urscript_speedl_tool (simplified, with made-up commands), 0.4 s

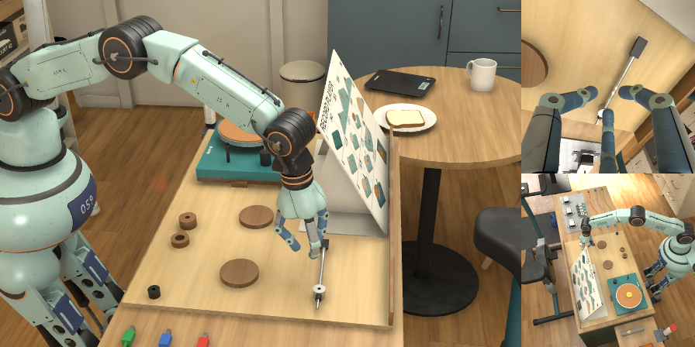R 58 786 992, 13 99 -1, 96 -12 -25, 34, tips 0 -25 146, 22 12 147, -21 12 146. Base. Camera 869, -2 53 85, 100 5 0

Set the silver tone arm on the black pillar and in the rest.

speedl(in_tool([-0.042, 0.056, 0.025, -0.11, -0.01, -0.16]), a=5)
rq_move(195)
set_thumb([0.000, 0.000, 0.000])
set_index([0.000, 0.000, 0.000])
set_middle([0.000, 0.000, 0.000])
set_base([0.000, 0.000, 0.000])
